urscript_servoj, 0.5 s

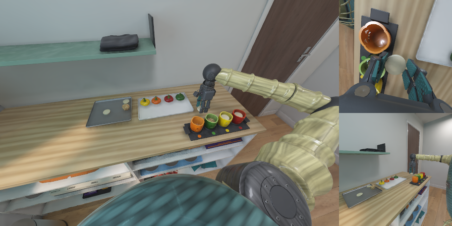R joints 107 93 80 130 -87 -95 -32, 484 -481 949, 1 0 -100, 94 -35 1, 49. Torso joints 588. Base. Head -29 45. Camera 121 -41 1438, 61 -34 -71, -49 -87 0
servoj([1.8617, 1.6188, 1.3952, 2.2730, -1.5158, -1.6630, -0.5560])
rq_move(143)
set_torso([0.588])
set_base([0.000, 0.000, 0.0000])
set_head([-0.5090, 0.7926])

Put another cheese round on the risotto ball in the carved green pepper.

servoj([1.8257, 1.7843, 1.4459, 2.3645, -1.5247, -1.6995, -0.6281])
rq_move(155)
set_base([0.000, 0.000, -0.0002])
